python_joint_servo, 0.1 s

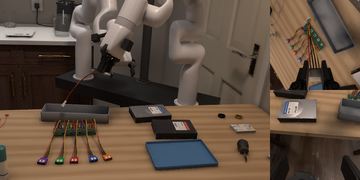R joints 151 13 -88 149 18 -14 4, 347 106 112, 52 51 -68, 70 -71 0, 89. L joints -43 -10 56 123 19 34 -91, 592 178 217, 47 -17 -86, -88 2 -48, 22. Camera 1440 737 530, -83 -43 -36, -48 88 6
right.servo_j([2.635, 0.228, -1.532, 2.595, 0.318, -0.244, 0.076])
right.gripper.move(0.089)
left.servo_j([-0.749, -0.169, 0.983, 2.141, 0.330, 0.587, -1.593])
left.gripper.move(0.022)

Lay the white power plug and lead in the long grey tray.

right.servo_j([2.637, 0.231, -1.535, 2.593, 0.319, -0.242, 0.076])
left.servo_j([-0.716, -0.130, 0.982, 2.164, 0.353, 0.487, -1.682])
left.gripper.move(0.000)
